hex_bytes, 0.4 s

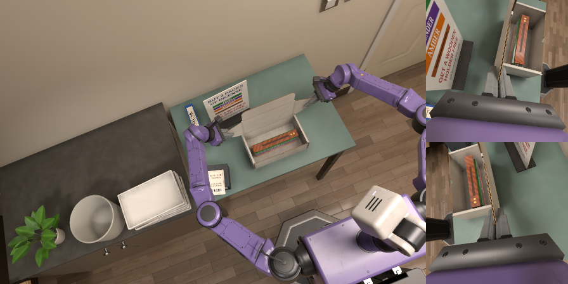R 216 1313 621, -64 74 -20, -28 2 96, 6. L -132 1314 496, 62 74 26, 40 -1 -91, 6. Base. Camera 1488, -15 93 33, 99 16 0

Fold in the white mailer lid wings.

81F72081E594817A8EFFF81E8D480BA57801543FF0800800800
